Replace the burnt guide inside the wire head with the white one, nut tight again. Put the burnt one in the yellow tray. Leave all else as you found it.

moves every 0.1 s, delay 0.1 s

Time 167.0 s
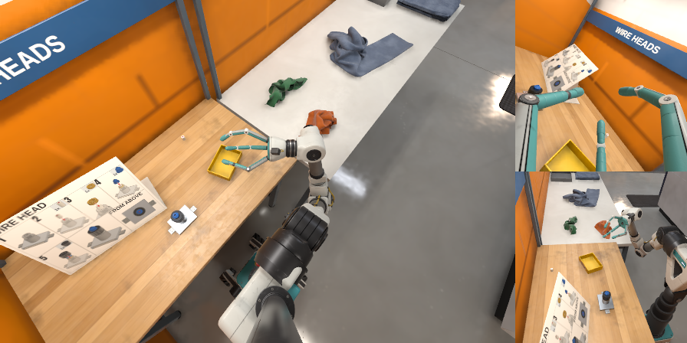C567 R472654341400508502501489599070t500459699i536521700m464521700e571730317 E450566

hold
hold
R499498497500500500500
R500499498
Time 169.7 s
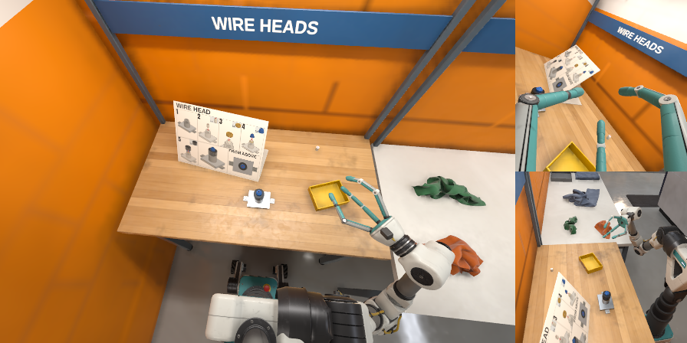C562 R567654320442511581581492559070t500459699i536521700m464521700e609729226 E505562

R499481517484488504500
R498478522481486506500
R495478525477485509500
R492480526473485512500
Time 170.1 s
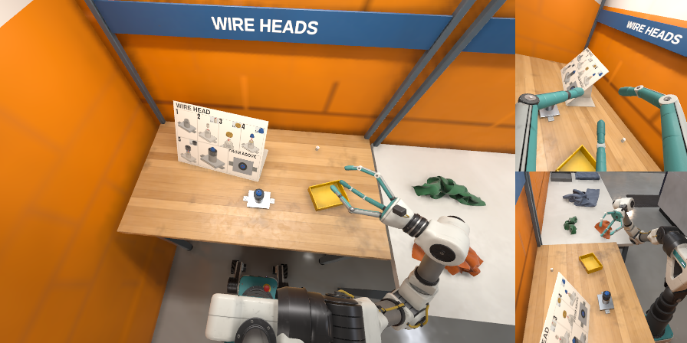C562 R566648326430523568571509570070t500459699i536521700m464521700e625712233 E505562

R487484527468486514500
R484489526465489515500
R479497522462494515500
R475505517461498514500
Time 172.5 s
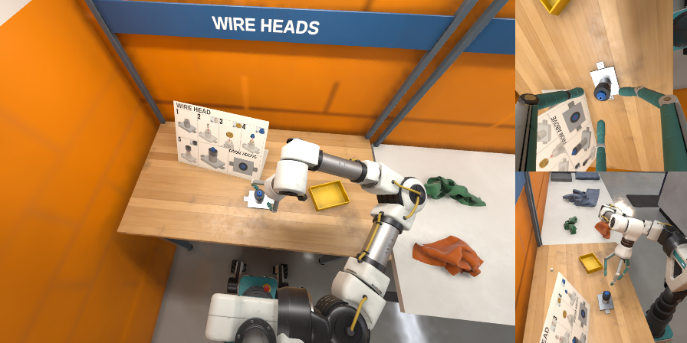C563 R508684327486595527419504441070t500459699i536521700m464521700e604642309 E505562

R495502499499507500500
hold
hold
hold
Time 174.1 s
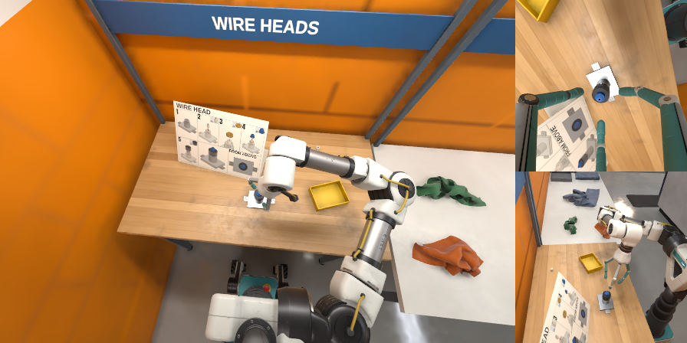C563 R505687329490597521414503449070t500459699i536521700m464521700e596642313 E505562

R485532519483503493500
R489535513488502495500
R494534506493501497500
R498528501
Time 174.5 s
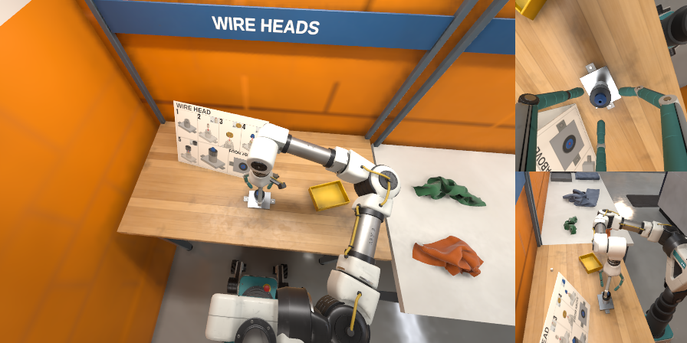C563 R501699334499600502412500452070t500459699i536521700m464521700e588643318 E505562

R499520498
hold
hold
R499500499
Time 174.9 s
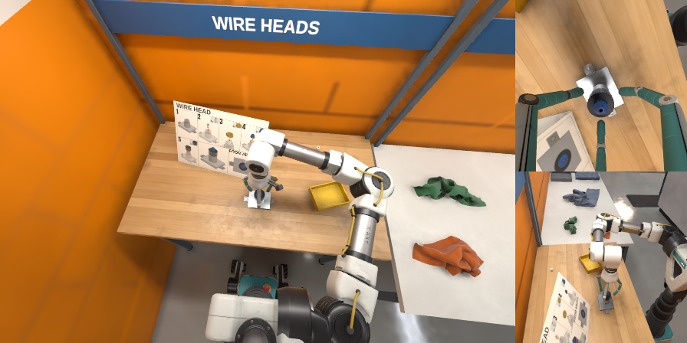C563 R501707334500600499412500452070t500459699i536521700m464521700e587648318 E505562

hold
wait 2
R500498499t500502500i497498500m503499500
R500497499t500505500i496497500m505497500
R500497499i495497500
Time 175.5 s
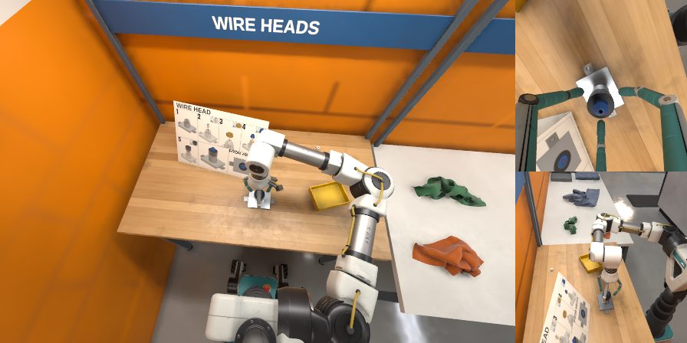C563 R501707334500600500412500452069t500459699i535520700m465520700e587648318 E505562

Rt500505500i495497500m505497500
Rt500505500i495497500m505497500
Rt500505500i495497500m505497500
Rt500505500i495497500m505497500
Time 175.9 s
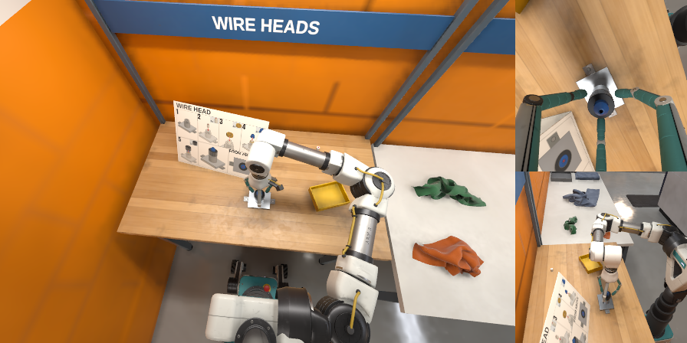C563 R501707334500600500412500452054t500466699i529516700m471517700e587647318 E505562

Rt500505500i495497500m505497500
Rt500505500i495497500m505497500
Rt500504500i499500499m500500499
Rt500505498i492496497m509495497
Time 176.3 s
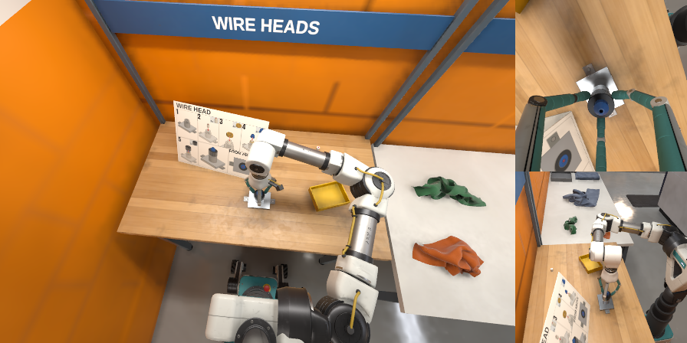C563 R501707334500600500412500452042t500473699i524514699m475514699e587647318 E505562

Rt500518494i475486491m526486491
Rt500530490i461478483m540477483
Rt500533488i457475479m544475479
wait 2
R499498499500495500500i457476480
R499498499501489500500
R499498499501480500500
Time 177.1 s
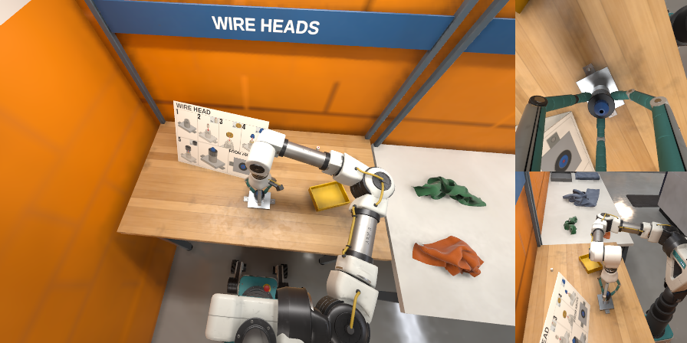C563 R501707334500600500413500451039t500475698i522512699m477513699e587648318 E505562

R499498499501471500500
R499498499500456500500
R499498499500443500500t500531489m545477479
R498498499500435500500
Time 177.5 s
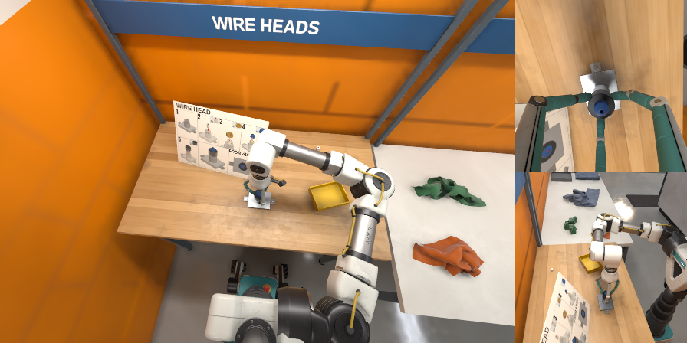C563 R501707334500600500433500426038t500475698i522513699m476513699e588648318 E505562

R498498499500432500500
R498498499501432500500
R498498499501431500500
R498498499501431500500
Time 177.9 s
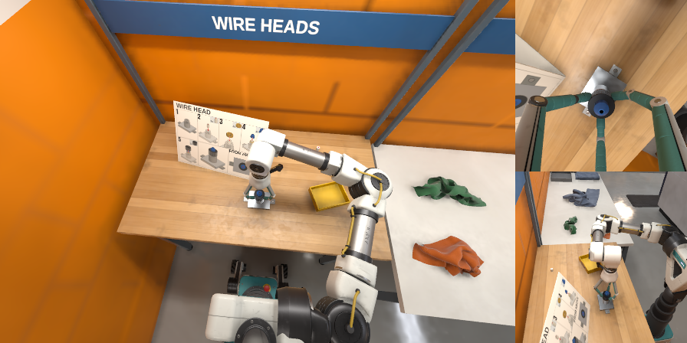C563 R501707334500600500506500400038t500475698i522513699m477513699e587650318 E505562

R499498499500431500500
R499498499500431500500
R499498499500431501500
R498498499500432501500
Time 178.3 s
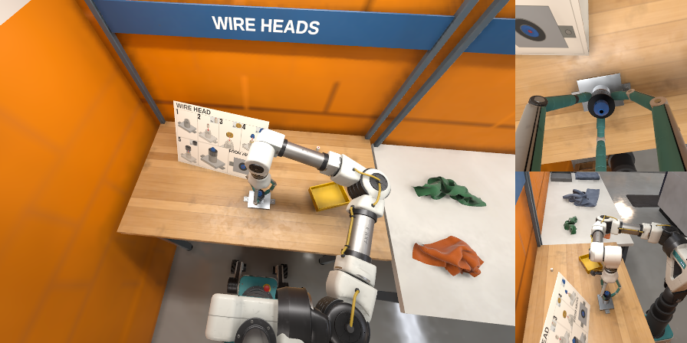C563 R501707334500600500578500437039t500475698i522512699m477513699e586651318 E505562

R499498499500432501500e502500499
R499498499500431500500
R499498499500431501500i457477480m545478479e502498499
R499498499500431501500e503490498
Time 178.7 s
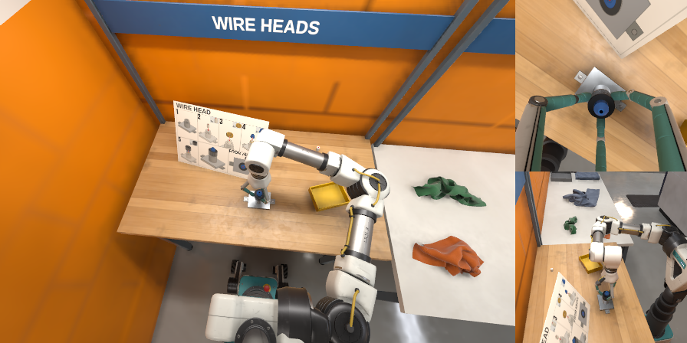C563 R501707334500600500599500515039t500475698i522513699m477513699e586651319 E505562

R499498499500432501500
R499498498500431500500
R499498499500431500500
R499498499500431501500e502501499
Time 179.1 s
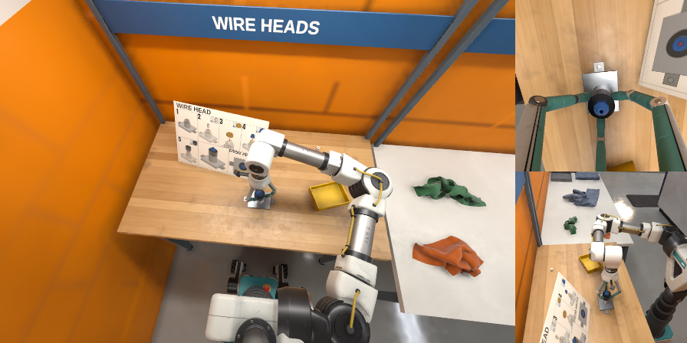C563 R501707334500600500556500583039t500475698i522513699m477513699e587649319 E505562

R499498499500432501500
R499498499500432501500
R499498499500431500500
R499498499500431500500
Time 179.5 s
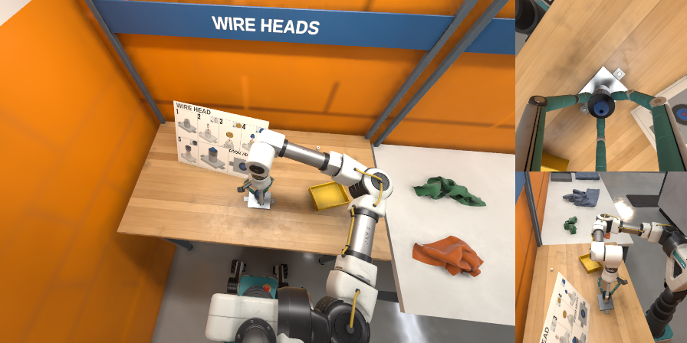C563 R501707334500600500477500597039t500475698i522513699m477513699e587649318 E505562

R499498499500435500500m546479479
R499498499500454500500
hold
hold
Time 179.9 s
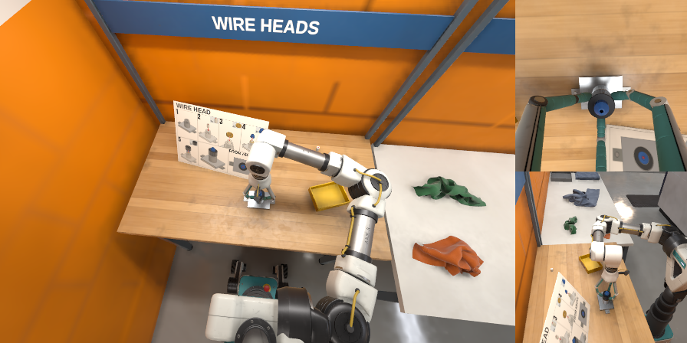C563 R501707334499600500416499555039t500475698i522513699m477514699e587651318 E505562

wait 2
Rt500516495i477488492m524488492
Rt500501500i500500501m500500501
Rt500499500i501500500m499500500
R498499499500502499500t500499500i501501500m499501500
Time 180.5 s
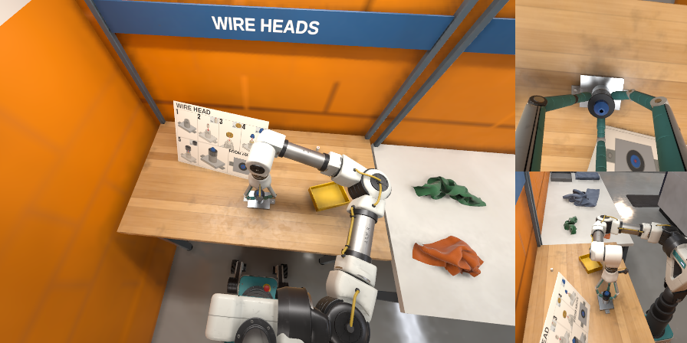C563 R501706334499600500413499550042t500474698i524513700m475514700e587651318 E505562

R499499499500507499500t500499499i501501499m499501499
R499499499500515499500t500498500i502501500
R499499499500534500500t500497500i502501500m498502500
R498499499500552500500t500498500
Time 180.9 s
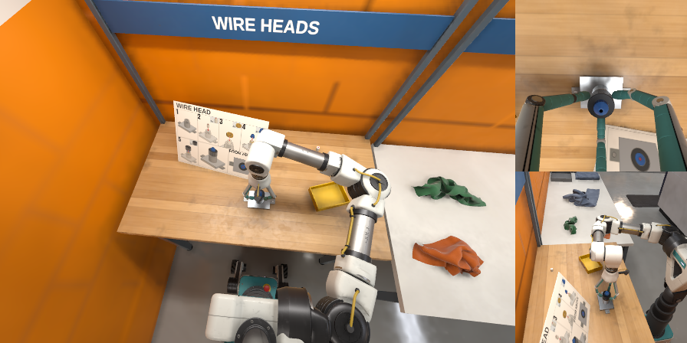C563 R501706334500600500419500559046t500471698i525514699m474515699e586651319 E505562

R498499500500566500500t500499500i502502500
R498499500500570500500t500499501m499500500e502495499
R498499500500572500500t500498501i502501500
R499499500500572500500
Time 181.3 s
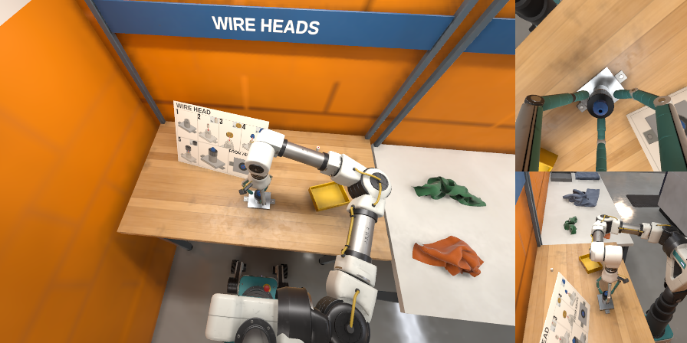C563 R501706334500600500483500599051t500469699i528516699m472516700e586650318 E505562

R498499500500572500500
R499500500500572499500
R499500499500571499500
R499499499500571499500
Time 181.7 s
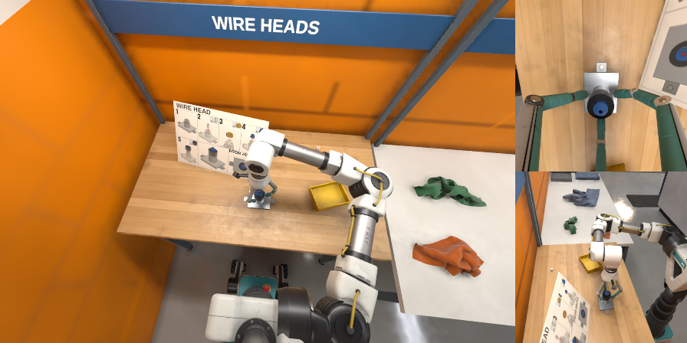C563 R501706334500600500564500577052t500468699i528516699m472516700e586648318 E505562

R499499499500572500500
R499499500500572500500e504495498
R500499500500572500500
R500498499500572499500
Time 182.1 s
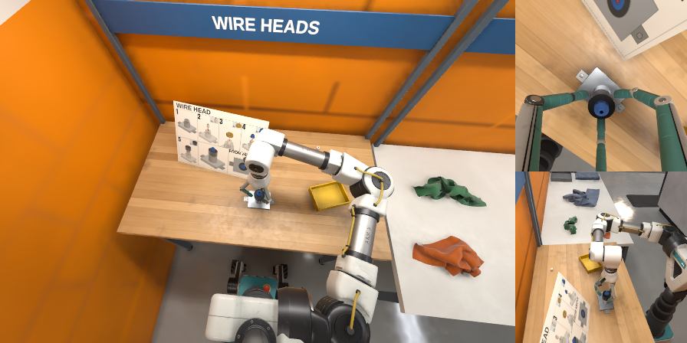C563 R501706334500600500600500501052t500468699i528516699m472516700e587647318 E505562

R499499499500572499500
R499499499500572499500
R499499499500571500500
R500499499500571500500
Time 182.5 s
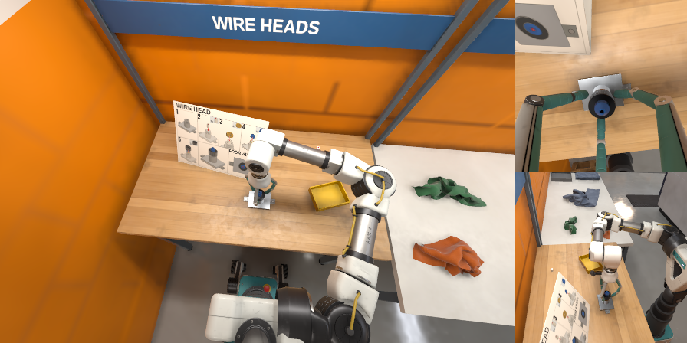C563 R501706334500600500565500424052t500468699i528516699m472516700e587645318 E505562

R500499498500572499500
R499499499500572499500
R499499498500572499500e502492498
R499499498500572499500
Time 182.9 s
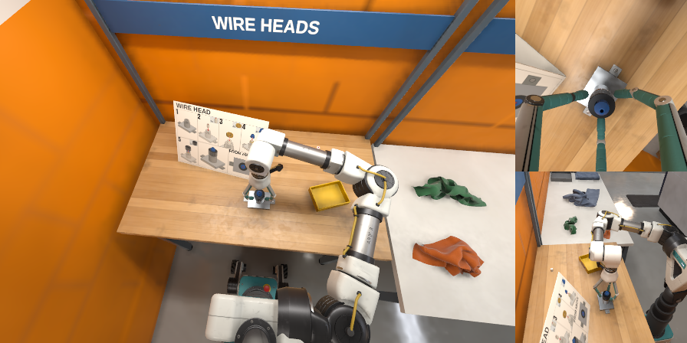C563 R501706334500600500485500401052t500468699i528516699m472516700e588643317 E505562

R499499498500572500500
R499499499500568500500
R499499500500548500500
hold
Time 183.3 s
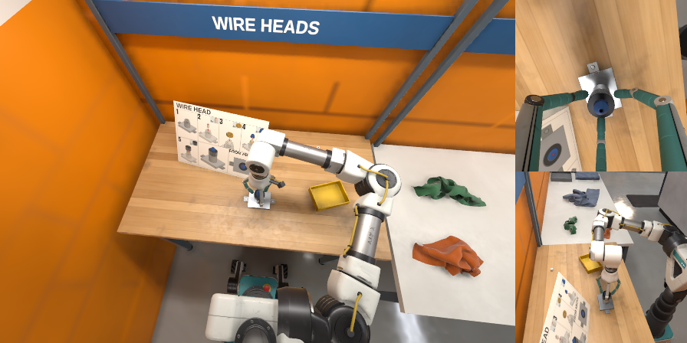C563 R501707334500600500416500445052t500468699i528516699m472516700e588641317 E505562

R499499499
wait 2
Rt500502500i498499500m502499500
Rt500504500i496498500m504497500
R499499499500499500500i496498500m504497500
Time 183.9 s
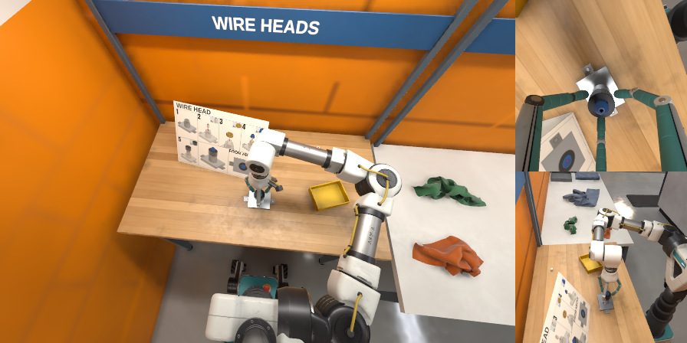C563 R501706334500600500410500456050t500469699i527516699m473516700e588641317 E505562

R499499499500497500500t500504500i496498500m504497500
R499499499500490500500t500504500i496498500m505498500
R499499499500480500500t500501500i499499499m502499499
R499499499500462500500t500507498i490493497m512494496
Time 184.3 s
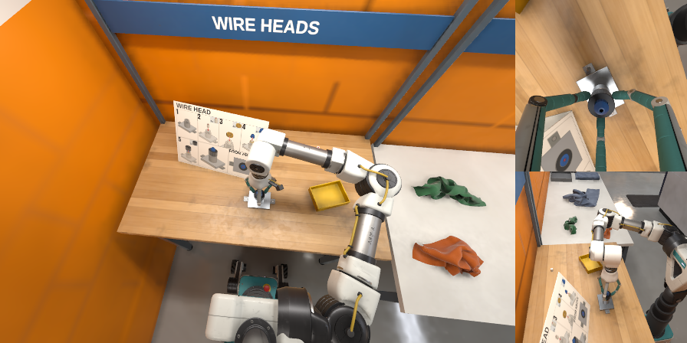C563 R501706334500600500413500450043t500472699i524515700m476513700e588641317 E505562

R498499499500445500500t500515495i480487493m522489492
R499499499501434500500t500520494i474483491m528486490
R499499499501430500500e501504500
R499498499501429500500m526487491
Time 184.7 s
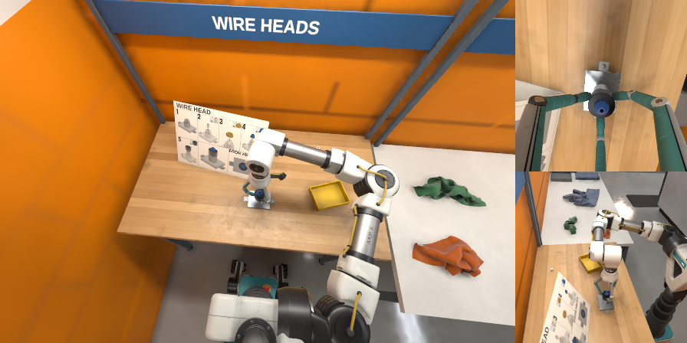C563 R501707334500600500461500408040t500474698i523514699m477512699e588643317 E505562

R499498499500429500500i476483491m527487491
R499498499500429500500m527488491
R499498499500429500500
R499499499500429501500
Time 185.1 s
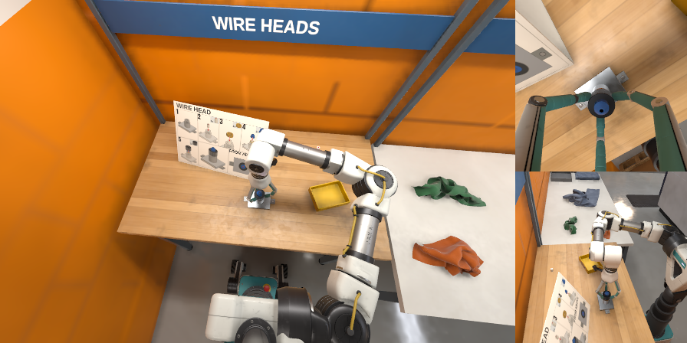C563 R501706334500600500544500410040t500474698i522514699m477512699e587644318 E505562

R499499499500429501500
R499498499500429501500
R499498499501429500500e501504500
R499498499501429500500i476482491m527488491
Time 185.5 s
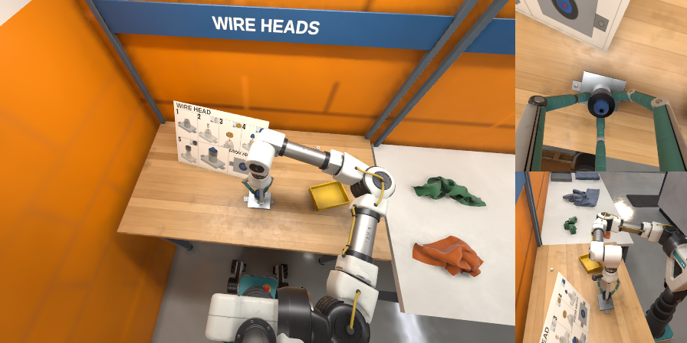C563 R501706334500600500597500474039t500474698i523514699m477512699e587647318 E505562

R499498499500429501500
R499499500500429501500
R499499500500429500500
R499498500500429500500e500502500
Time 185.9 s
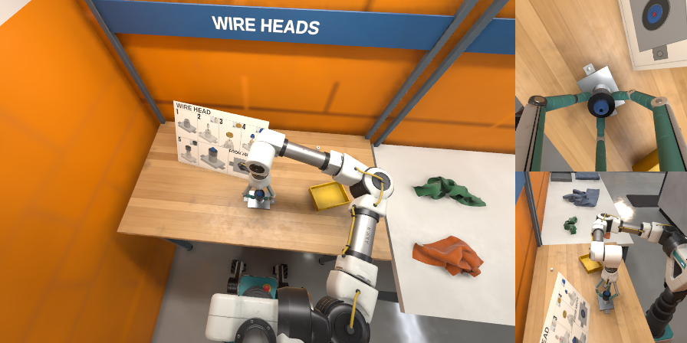C563 R501706334500600500583500556039t500474698i523514699m477512699e587648318 E505562

R498498500500429500500
R498498500500429500500
R498499499500429501500
R498499499500429500500
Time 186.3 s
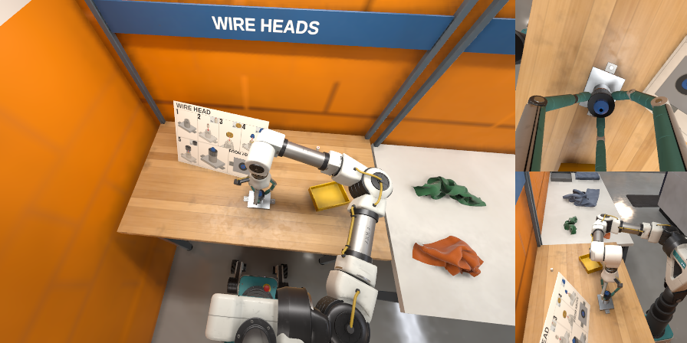C563 R501706334500600500512500599039t500474698i523513699m478512699e587649318 E505562

R498498499500429500500
R498498499500429500500
R498499499500433500500
R498499499500452500500m527489491
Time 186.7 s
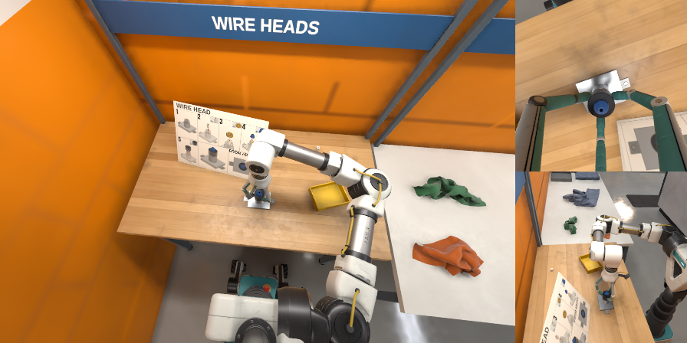C563 R501706334500600500433500575039t500474698i523513699m478512699e586651318 E505562

hold
hold
hold
hold
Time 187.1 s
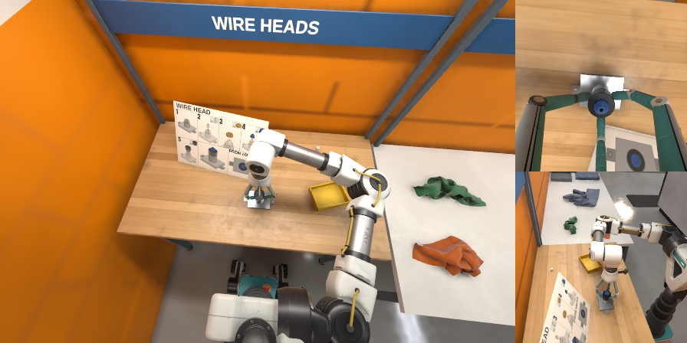C563 R501706334500600500413500550040t500473698i523513699m477512699e586651319 E505562

Rt500509497i487491496m514494496
Rt500501500i500500501m500500501
R498499499500501500500t500499500i501500500m499501500
R499499499500502500500t500499500i501501500m499501500
R499499499500507500500t500499499i502501499m499501499
R499499499500515500500t500498500m499501500e502498499
R499499499500534499500t500498500i502501500m498501500
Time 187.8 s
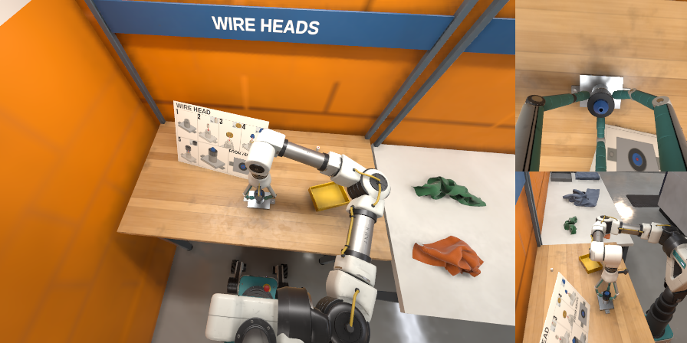C563 R501706334500600500416500554045t500471698i526515699m475514699e586651319 E505562

R499499499500553499500
R499499499500566500500i502501500m498502500
R499499499500570500500t500499501m498502500
R499499499500571500500i501501500
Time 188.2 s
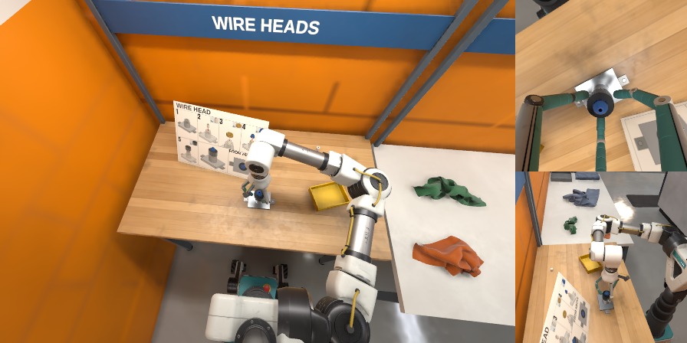C563 R501706334500600500463500593050t500469698i528516699m473515699e586650319 E505562

R499499499500572500500t500499501e504495498
R499499499500572500500
R499499499500572500500
R499499499500572500500
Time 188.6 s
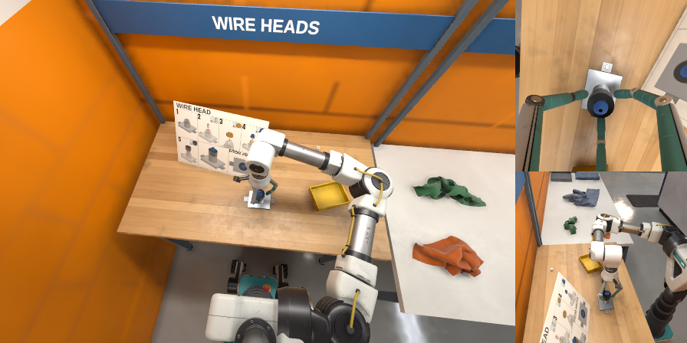C563 R501706334500600500547500588052t500467700i528516699m472516699e587648318 E505562

R499499499500572499500
R499499499500572499500
R499499499500572500500
R499499499500572500500e503495498
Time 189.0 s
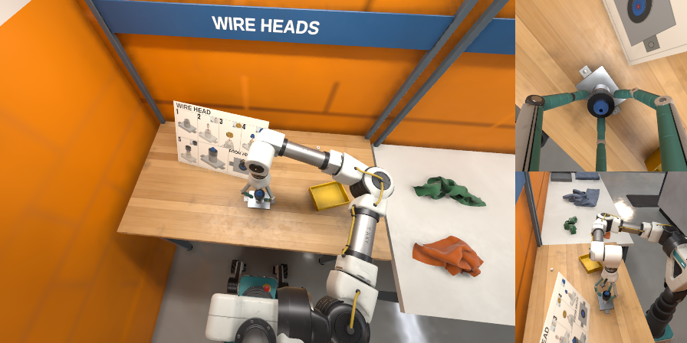C563 R501706334500600500598500521052t500467700i528516699m472516699e587647318 E505562

R499499499500572500500
R499498499500571499500
R499499499500571499500
R499499499500572500500
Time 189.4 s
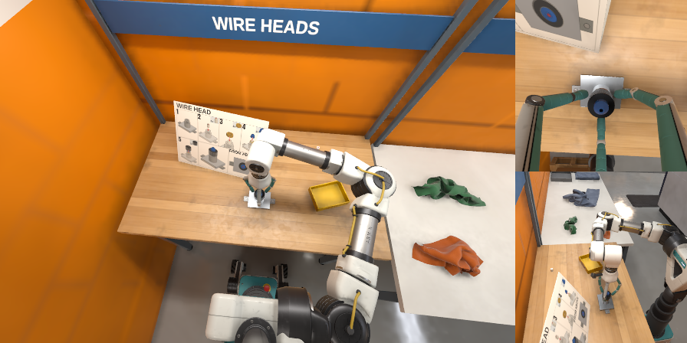C563 R501706334500600500580500439052t500467700i528516699m472516699e587646318 E505562

R499499499500572500500
R499499499500572500500e503493498
R499499499500572499500
R499499499500572499500
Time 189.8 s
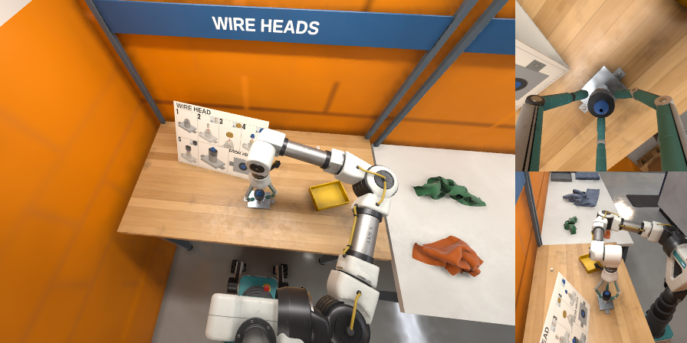C563 R501706334500600500505500400052t500467700i528516699m472516699e588644318 E505562

R499499499500572499500
R499499499500572500500
R499499499500568500500
R499499499500548500500
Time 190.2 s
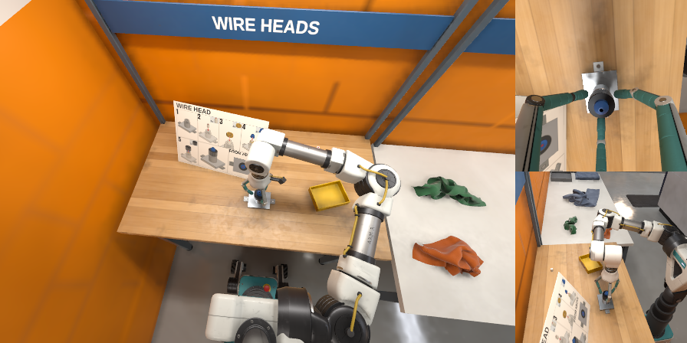C563 R501706334500600500427500431052t500467700i528516699m472516699e588641317 E505562

hold
hold
hold
R499499499500500500500
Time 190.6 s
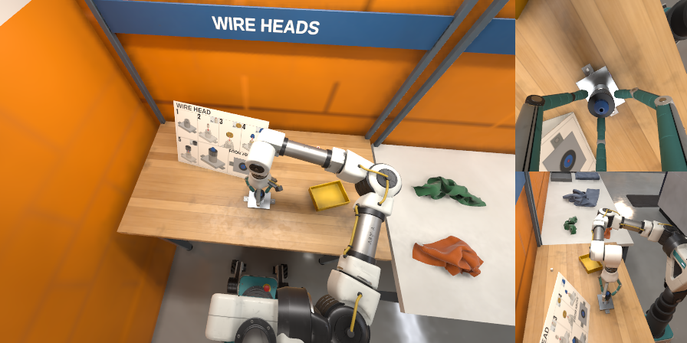C563 R501706334500600500410500457052t500467700i528516699m472516699e588640317 E505562

Rt500503500i498499501m502499501
Rt500505500i496498501m504498501
R498499499500499500500t500505500i496498500m504497500
Rt500505500i495497500m505497500
R499499499500497500500t500501500i495497500m505497500
R499499499500490500500t500504499i496497499m505497499
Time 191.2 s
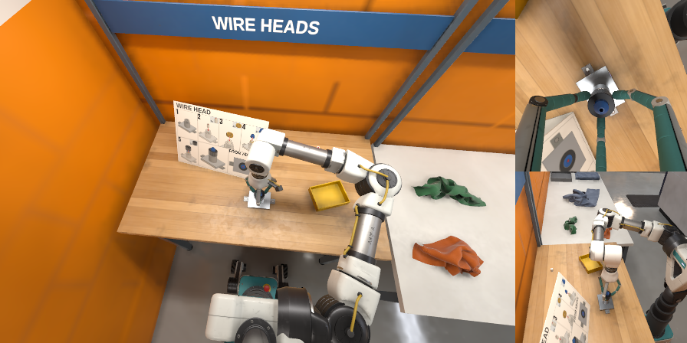C563 R501706334500600500410500457043t500472700i525514700m476514700e588640317 E505562

R499499499500480500500t500512496i486492495m514492495
R499499499500461500500t500520494i477486491m524487491
R499499499500445500500t500522493i474484490m528485489
R498498499501434500500
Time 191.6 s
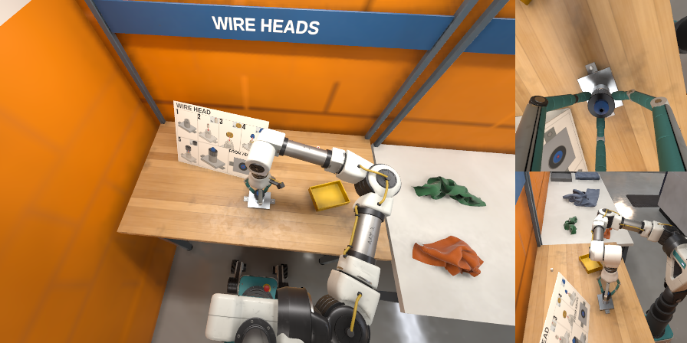C563 R501706334500600500421500438040t500474699i523514699m476513700e588641317 E505562

R498498499501430500500e501504500
R498498499500429500500t500520494
R499498499500429500500
R499498499500429500500
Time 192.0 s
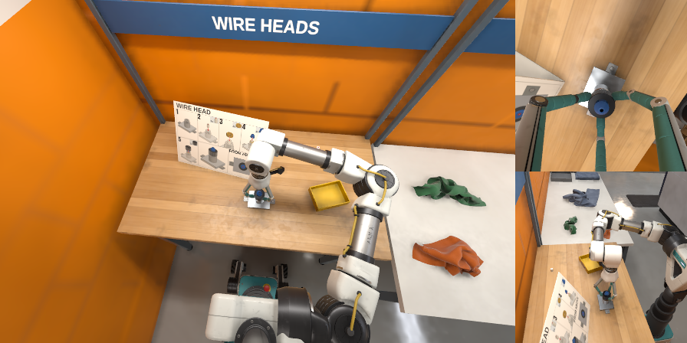C563 R501706334500600500491500400039t500475699i523514699m477513700e587643318 E505562

R499498498500429501500
R499498498500428501500
R499498499500428501500
R499498499501429500500m528487489
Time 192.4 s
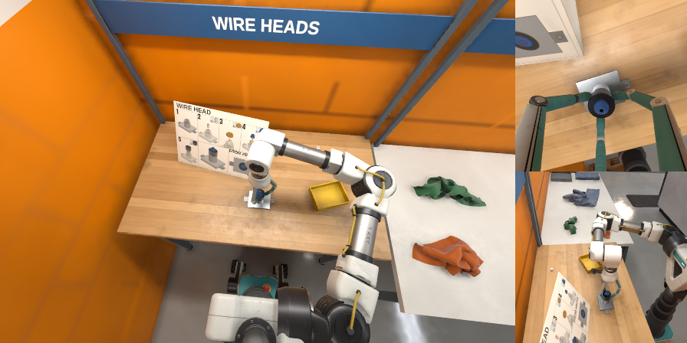C563 R501706334500600499569500428039t500475699i523514699m477512700e587646318 E505562

R499498499501429500500e501503500
R499498499500429500500
R499498499500429501500
R499498499500429501500
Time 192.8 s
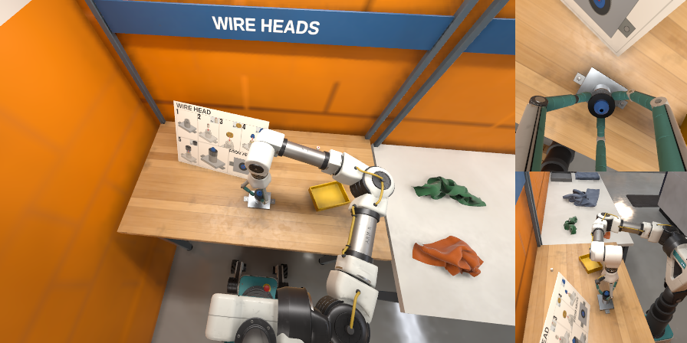C563 R501706334500600500600500505039t500475699i523514699m477513699e587647318 E505562

R499498499500429501500
R499498500500429500500
R499498500500429500500
R499498500500429500500e503501499
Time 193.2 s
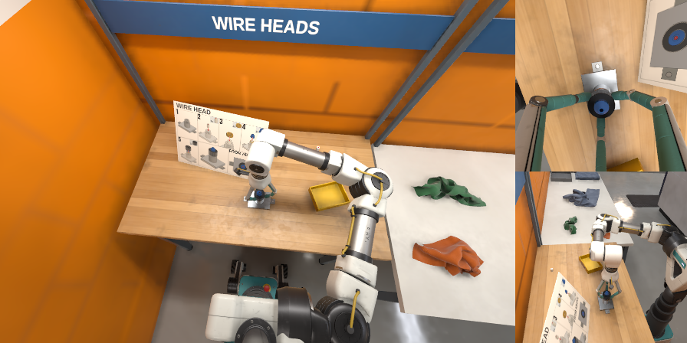C563 R501706334500600500561500579039t500475699i523513699m477513699e587649318 E505562

R499498500500429501500
R499498500500429500500
R498498499500428500500
R498498499500428500500
